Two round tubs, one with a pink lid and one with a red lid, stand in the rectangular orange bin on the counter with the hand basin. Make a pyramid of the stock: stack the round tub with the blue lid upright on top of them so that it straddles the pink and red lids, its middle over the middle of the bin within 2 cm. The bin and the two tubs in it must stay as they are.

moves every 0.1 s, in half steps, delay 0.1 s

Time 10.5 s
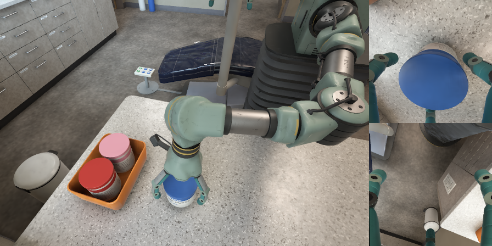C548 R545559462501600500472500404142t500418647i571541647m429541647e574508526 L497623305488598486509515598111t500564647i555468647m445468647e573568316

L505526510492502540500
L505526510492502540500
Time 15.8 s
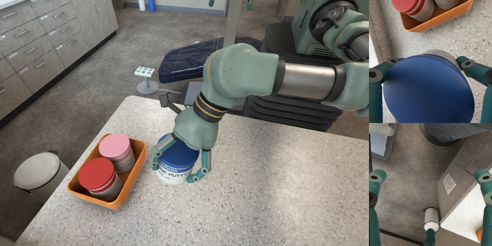C548 R545559462501600500472500404142t500418647i571541647m429541647e574508526 L494596306456588480504524597080t500552646i539478647m458477646e590545311

L507490504
Lt499471494i490507498
Lt499471494i491507499m531530485
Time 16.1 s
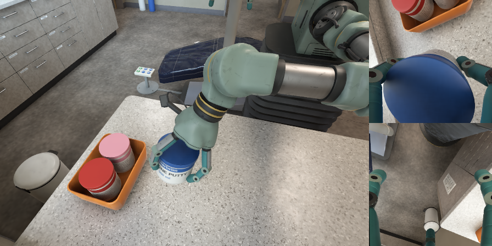C548 R545559462501600500472500404142t500418647i571541647m429541647e574508526 L494596307456588480504524597081t500553646i539478647m458478646e590545311

hold
Lt499471494i492507499m531531485
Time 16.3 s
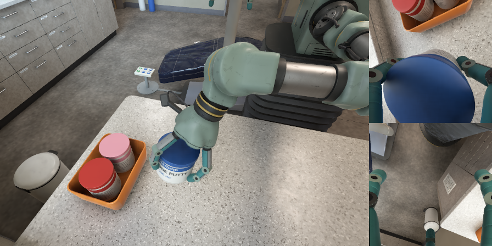C548 R545559462501600500472500404142t500418647i571541647m429541647e574508526 L494595307456588480504524597081t500553646i539478647m458478646e590545311

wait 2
L498492506t499471494i493507499
L485490511
L468488515500500497500e442594508
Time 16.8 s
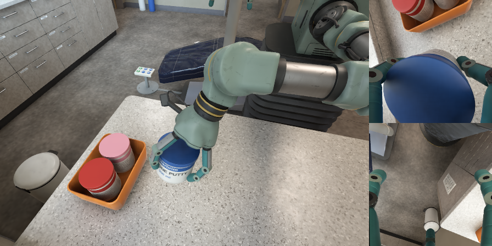C548 R545559462501600500472500404142t500418647i571541647m429541647e574508526 L494595307456588480504524597081t500553646i539478647m458478646e590545311

L457488516e416650520
L449490519501498496500t499471494m530530486e396664537
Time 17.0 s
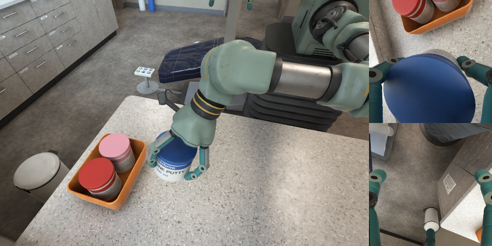C548 R545559462501600500472500404142t500418647i571541647m429541647e574508526 L492595308456588480504525597081t500553646i540479647m458478646e588548311

L443490523504498495500e385634554
L428486531504498495500
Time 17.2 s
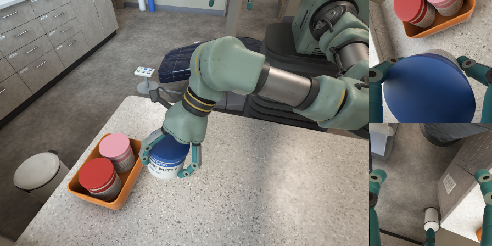C548 R545559462500600500472500404142t500418647i571541647m429541647e574508526 L489594308457588479505525597081t500553646i540479647m458478646e581560313

L414480542502500494500t499470494
L398476547501500496500
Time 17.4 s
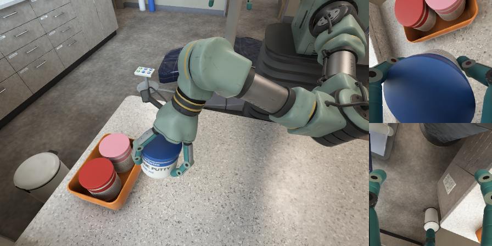C548 R545559462501600500472500404142t500418647i571541647m429541647e574508526 L483595310459589481504523597081t500553646i540479647m458478646e573569317

L386472549500500494500
L380474547500500494500t499471494m531530485
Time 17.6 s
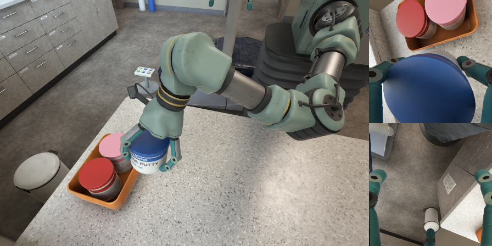C548 R545559462501600500472500404142t500418647i571541647m429541647e574508526 L478594312460590481504522597081t500553646i540479647m458478646e564571322

L382484541501500496500
Re498502496 L391496535501500496500e388434617
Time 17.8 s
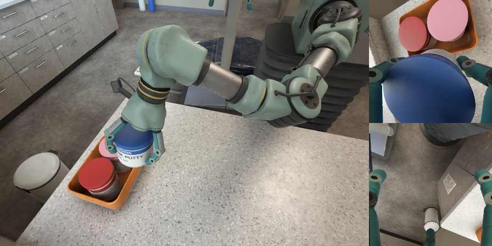C548 R545559462501600500472500404142t500418647i571541647m429541647e574508527 L469593316462591482505521598081t500553646i540479647m458478646e554567329

L411516523e410446610
Re498500493 L434534512t499470494i493507499e430460593
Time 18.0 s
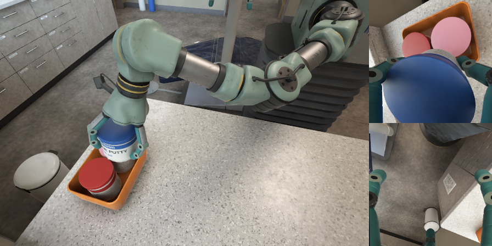C548 R545559462501600500472500404142t500418647i571541647m429541647e574508526 L460593319463591482505521598081t500553646i540479647m458478646e546563337

L461538503e451480569
L479536500t499471494e469490548
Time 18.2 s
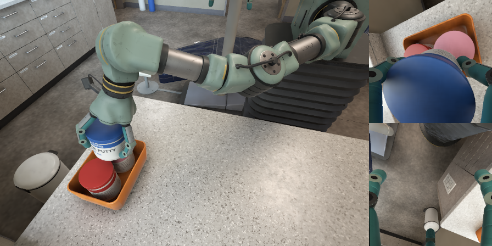C548 R545559462501600500472500404142t500418647i571541647m429541647e574507526 L452595321465592483506520598081t500553646i540479647m458478646e540559345

L491528498
L496520499
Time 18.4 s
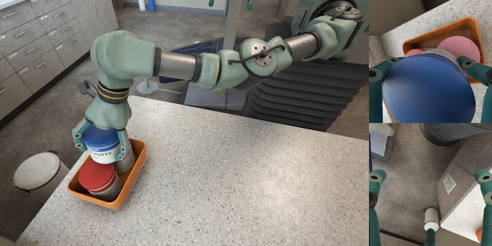C548 R545559462501600500472500404142t500418647i571541647m429541647e574507526 L449599321465592483506521598081t500553646i540479647m459478646e538558349

hold
L505504504
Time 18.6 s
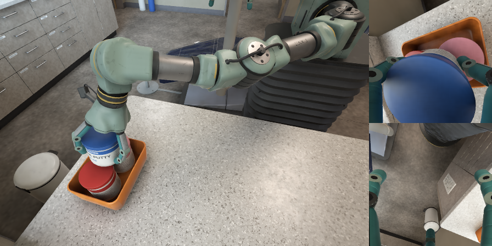C548 R545559462501600500472500404142t500418647i571541647m429541647e574507526 L448601320464592483505521598081t500553646i540479647m459478646e537558350

hold
hold
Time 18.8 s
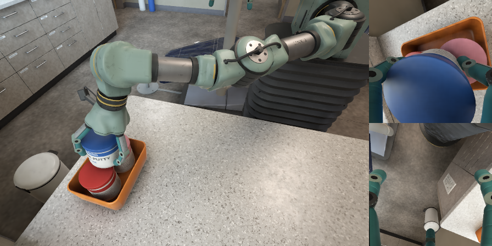C548 R545559462501600500472500404142t500418647i571541647m429541647e574507526 L447602320464592482505521598081t500553646i540479647m459478646e536558351

hold
hold
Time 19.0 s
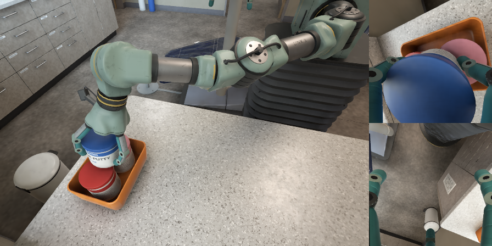C548 R545559462501600500472500404142t500418647i571541647m429541647e574507526 L447602320464592482505521598081t500553646i540479647m459478646e536558350

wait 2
L512492505
hold
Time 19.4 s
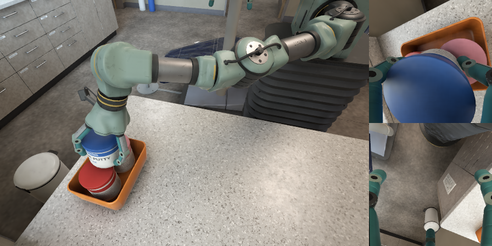C548 R545559462501600500472500404142t500418647i571541647m429541647e574507526 L447602320464592482505521598081t500553646i540479647m459478646e536559350

hold
hold
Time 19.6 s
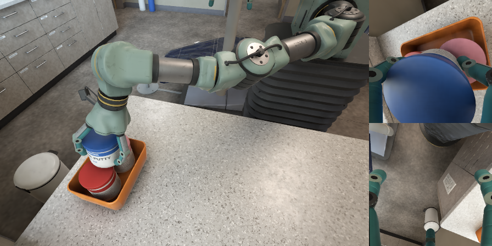C548 R545559462501600500472500404142t500418647i571541647m429541647e574507526 L448602320464592482505521598081t500553646i540479647m459478646e537559350

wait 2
L507496504t499474496i495506499m524526490
L507500504t499481498i500503500m517520494
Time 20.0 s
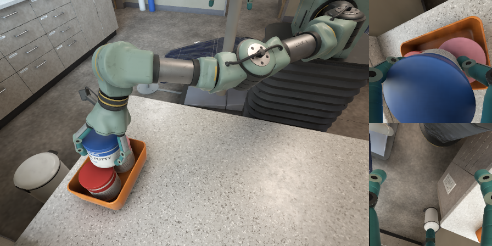C548 R545559462501600500472500404142t500418647i571541647m429541647e574507526 L448602320464592482505521598081t500553646i540479647m459478646e537559349

L506502502t499486499i504501500m513516496
L506504502t499489500i507499501m510512498
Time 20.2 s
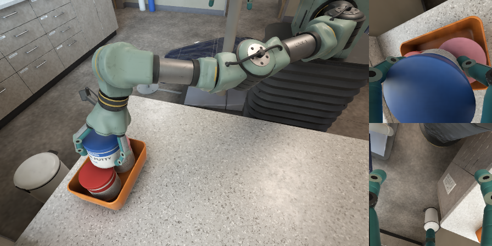C548 R545559462501600500472500404142t500418647i571541647m429541647e574507526 L448603320464592482505521598082t500554646i541479647m458478646e537559349

Re497504495 L504504501t499491500i507497500m507510498e491492513
L504506501t499493500i506497500m506507499e494490513
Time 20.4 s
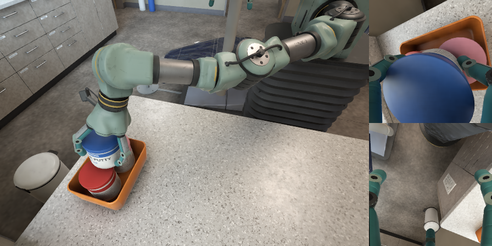C548 R545559462501600500472500404142t500418647i571541647m429541647e574507526 L448603320464592483505521598085t500554647i546479647m458478647e537559350

L504506501t499494500i503497500m504506499
L504504501t499495500m503505500
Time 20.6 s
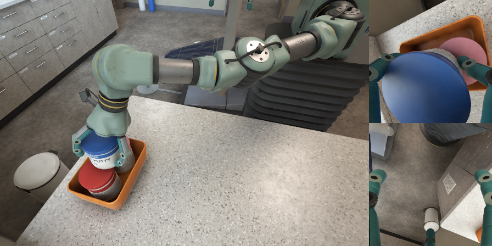C548 R545559462501600500472500404142t500418647i571541647m429541647e574507526 L448603320464592483506521598089t500554647i550476647m458477646e537559350

Lt499496500i499499500m503504500
Lm502503500
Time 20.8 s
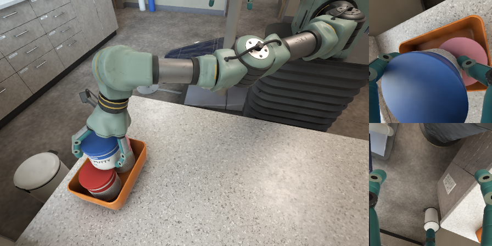C548 R545559462501600500472500404142t500418647i571541647m429541647e574508526 L448604320464592483506520598091t500554647i552474647m458477646e536558350

Lt500497500
L504500501i499501500
Lt500496500m502503500
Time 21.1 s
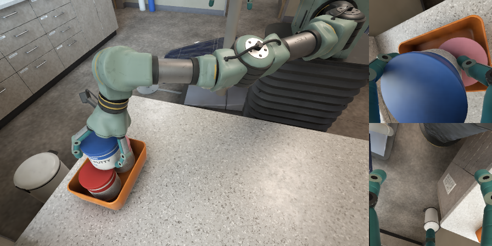C548 R545559462501600500472500404142t500418647i571541647m429541647e574508526 L448604320464592483506520598091t500554647i552473647m458477647e536558350

hold
Lt500497500m502502500
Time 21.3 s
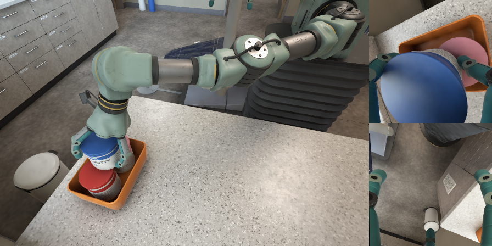C548 R545559462501600500472500404142t500418647i571541647m429541647e574508526 L448604320464592483505520598092t500554647i552472647m457477647e536558351

L503500503t500498500i499501500
Lt500499500m501501500
Lt500501500i501500500m499500500
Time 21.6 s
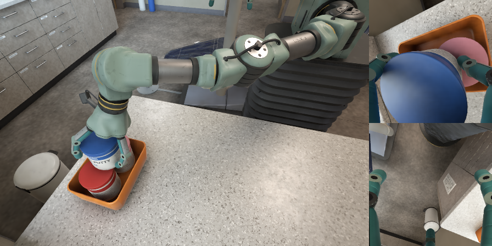C548 R545559462501600500472500404142t500418647i571541647m429541647e574508526 L448604320464592483505520598092t500554646i553472647m457477647e536558351

L506498502t500502500i502499500m498499500
Lt500503500i503498500m497498500
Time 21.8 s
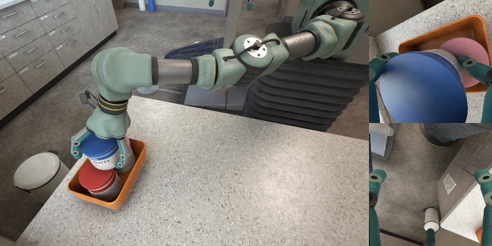C548 R545559462501600500472500404142t500418647i571541647m429541647e574508526 L447604320464592483505520598094t500555646i553472647m457477647e536558351

Lt500504500i504498500m496498500
Lt500506500i506496500m490493500
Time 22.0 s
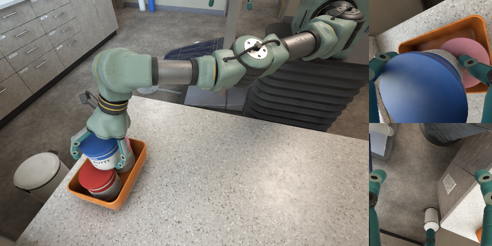C548 R545559462501600500472500404142t500418647i571541647m429541647e574508526 L447605320464592483505521598098t500557646i555471647m455476647e536558351

Li504496500
Li501498500m494495500
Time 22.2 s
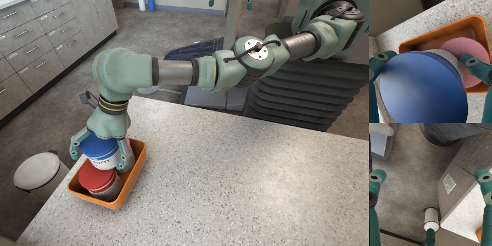C548 R545559462501600500472500404142t500418647i571541647m429541647e574508526 L447605320464592483505521598107t500561647i559468647m450472647e536558350

Li497500500
Lt500504500i499500500m497497500
L507490504t500513500i507495500m490494500
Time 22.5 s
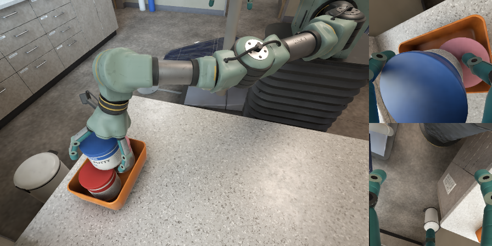C548 R545559462501600500472500404142t500418647i571541647m429541647e574508526 L447605320464592483505521598112t500562646i559467647m446469647e537558350

L509482505t500521499i513492500m483490500
L510468506t500520499
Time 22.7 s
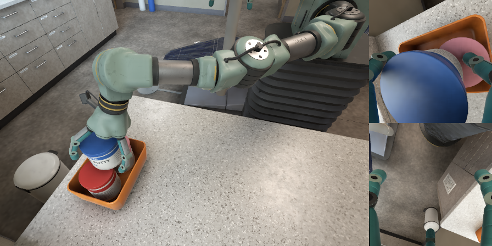C548 R545559462501600500472500404142t500418647i571541647m429541647e574508526 L447604320464592483505521598118t500566647i560466647m443467647e537558350

L512450508t500509499
L518430510t500501500
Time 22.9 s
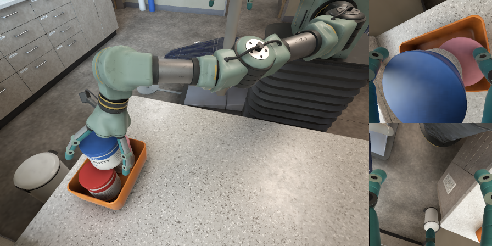C548 R545559462501600500472500404142t500418647i571541647m429541647e574508526 L448603320464592483505521598142t500582646i570460647m430460647e537558350

L524412512t500497501
L537398519
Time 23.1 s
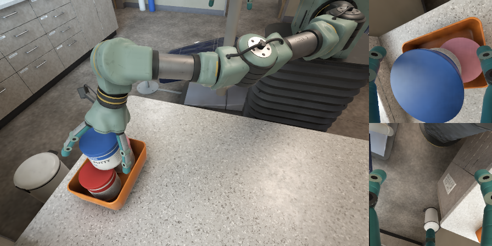C548 R545559462501600500472500404142t500418647i571541647m429541647e574508526 L448600320464592483505521598142t500584646i571459647m429459647e537556349

L550388528e539450455
L567388539e554450441
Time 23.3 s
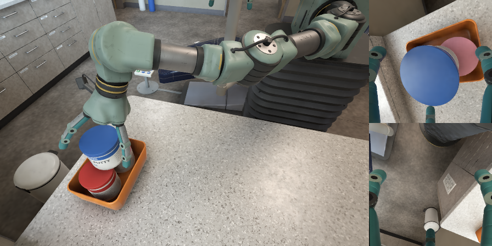C548 R545559462501600500472500404142t500418647i571541647m429541647e574508526 L449594321464592482505521598142t500583646i571459647m429459647e539553347

L578396544
L581410544
